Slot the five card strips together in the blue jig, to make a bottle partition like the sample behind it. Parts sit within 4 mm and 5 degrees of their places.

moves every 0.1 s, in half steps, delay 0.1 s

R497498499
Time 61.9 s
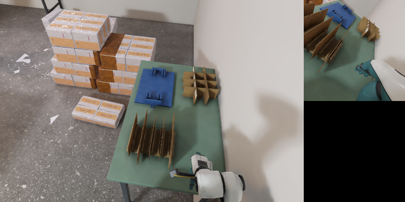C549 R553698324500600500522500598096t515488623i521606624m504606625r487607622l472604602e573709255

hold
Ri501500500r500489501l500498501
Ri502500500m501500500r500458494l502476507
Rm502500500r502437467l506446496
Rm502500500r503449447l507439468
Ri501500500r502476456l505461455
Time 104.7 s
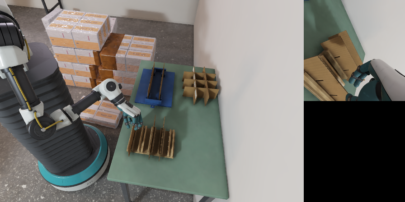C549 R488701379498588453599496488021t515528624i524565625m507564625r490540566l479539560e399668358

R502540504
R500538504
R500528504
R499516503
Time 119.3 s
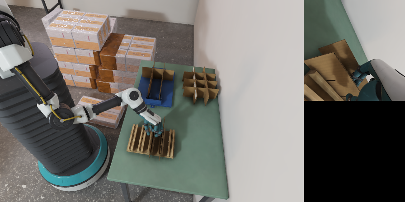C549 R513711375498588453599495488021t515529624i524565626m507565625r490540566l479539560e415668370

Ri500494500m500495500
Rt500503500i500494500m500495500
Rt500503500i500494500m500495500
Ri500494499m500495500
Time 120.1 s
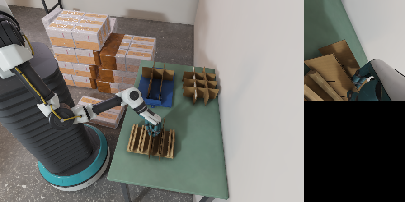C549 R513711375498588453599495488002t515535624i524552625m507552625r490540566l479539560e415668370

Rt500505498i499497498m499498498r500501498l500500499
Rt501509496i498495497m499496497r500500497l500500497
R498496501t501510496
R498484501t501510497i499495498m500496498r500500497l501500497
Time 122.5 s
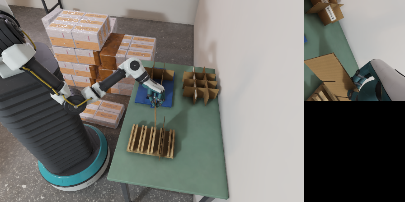C549 R516685404506588453600497506000t515537624i523551625m506551625r490543556l478542550e422669391

R501490572500458500500
R502492574502458499500
R502492574502460499500
R500492574502460499500
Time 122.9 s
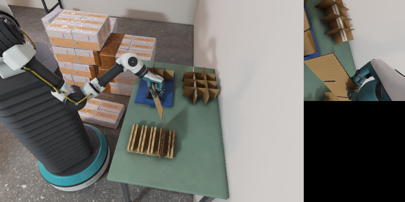C549 R518684417518588456595497532000t515537624i523551625m506551625r490543556l478542550e421670397

R498492575500460500500
R498492575500458500500
R498492575500458500500
R499492572502458499500
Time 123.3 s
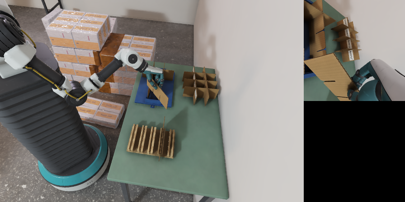C549 R518683432529588462583497556000t515537624i523551625m506551625r490543556l478542550e420671404

R498494575502460499500
R498492575502460499500
R497492576500460500500
R497492576500458500500
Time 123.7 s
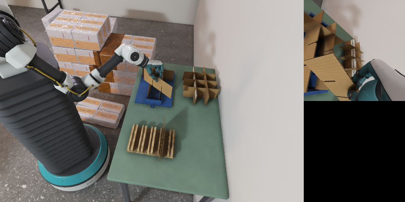C549 R519682446538588471565497576000t515537624i523551625m506551625r490543556l478542550e420669410

R497494578500458500500
R499494577503458501500
R499498577503460501500
R497504576502460499500
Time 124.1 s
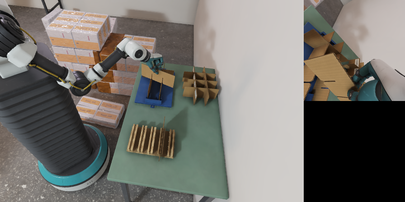C549 R519682459543588481545497589000t515537624i523551625m506551625r490543556l478542550e422667416

R496514574500460500500
R495520568500464500500
R498518554500472500500
R497514537502482499500
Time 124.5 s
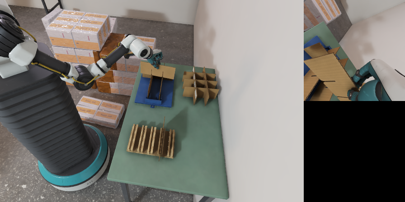C549 R519685475546588493519497598000t515537624i523551625m506551625r490543556l478542550e425663422

R497504519502490499500t500509497m499497499
R496500506
hold
hold
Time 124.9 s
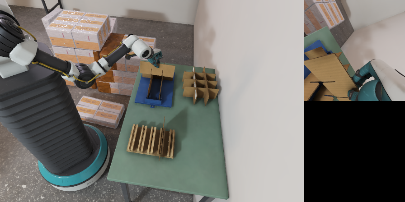C549 R519687479547588497513497599000t515537624i523551625m506552625r490543556l478542550e426662424

hold
R497500499503500497500
R497502497506500495500
R496510495506500495500
R497516497505500496500
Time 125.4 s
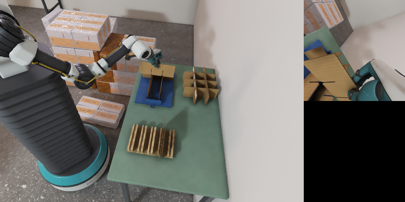C549 R519687478548588498513495599000t515538623i523551625m506552625r490543556l478542550e425663423

R496524500
R496532502
R496540502
R498544501
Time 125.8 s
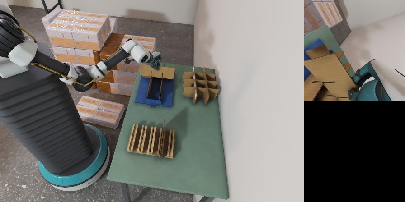C549 R519692478550587500512493599000t515538623i523551625m506552625r490543556l478542550e424664421

R497540499
R497534499
R496532500
R496534502
